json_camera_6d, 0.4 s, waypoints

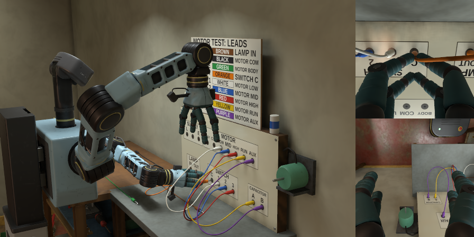R 58 42 1300, 3 98 20, -47 -17 87, 112, tips 19 -66 131, 19 66 131, -19 66 131, -19 -66 131. L 86 237 1836, 87 9 48, -46 -17 87, 1, tips 19 10 130, 19 -8 130, -19 -6 131, -19 5 131. Base. Camera 691, -3 -98 -20
{"right": {"position": [0.058, 0.042, 1.300], "rotation": [-0.884, 0.119, -0.452, -0.467, -0.168, 0.868], "gripper": 0.112, "thumb": [0.019, -0.066, 0.131], "index": [0.019, 0.066, 0.131], "middle": [-0.019, 0.066, 0.131], "ring": [-0.019, -0.066, 0.131]}, "left": {"position": [0.086, 0.237, 1.836], "rotation": [-0.159, 0.982, 0.106, -0.461, -0.169, 0.871], "gripper": 0.001, "thumb": [0.019, 0.010, 0.130], "index": [0.019, -0.008, 0.130], "middle": [-0.019, -0.006, 0.131], "ring": [-0.019, 0.005, 0.131]}, "base": [0.000, 0.000, 0.000]}

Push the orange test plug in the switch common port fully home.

{"right": {"position": [0.059, 0.042, 1.300], "rotation": [-0.884, 0.119, -0.452, -0.467, -0.168, 0.868], "gripper": 0.112, "thumb": [0.019, -0.066, 0.131], "index": [0.019, 0.066, 0.131], "middle": [-0.019, 0.066, 0.131], "ring": [-0.019, -0.066, 0.131]}, "left": {"position": [0.100, 0.234, 1.841], "rotation": [-0.158, 0.982, 0.106, -0.461, -0.169, 0.871], "gripper": 0.000, "thumb": [0.019, 0.003, 0.128], "index": [0.019, 0.002, 0.125], "middle": [-0.019, 0.005, 0.125], "ring": [-0.019, -0.005, 0.125]}, "base": [0.000, 0.000, 0.000]}
